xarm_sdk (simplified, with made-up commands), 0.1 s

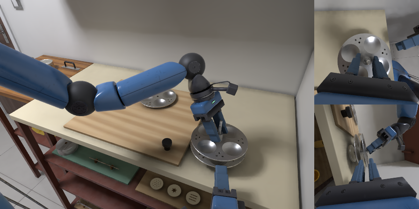R 505 -263 75, 78 62 0, 0 0 100, 17. L 607 -179 93, 7 -47 -88, -99 -14 0, 37. Base. Camera 175 -444 550, 50 65 -57, 76 -64 -7
right.set_servo_cartesian([504.9, -262.5, 75.0, 89.8, -0.2, 128.7])
right.set_gripper_position(152)
left.set_servo_cartesian([607.0, -178.6, 93.4, -180.0, -28.1, -81.9])
left.set_gripper_position(332)
base.move(0.0, 0.0, 0.0)

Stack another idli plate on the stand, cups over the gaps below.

right.set_servo_cartesian([505.0, -262.6, 75.0, 89.8, -0.2, 128.6])
left.set_servo_cartesian([601.3, -160.5, 108.7, -179.9, -28.2, -81.8])
base.move(-0.2, -0.1, 0.0)
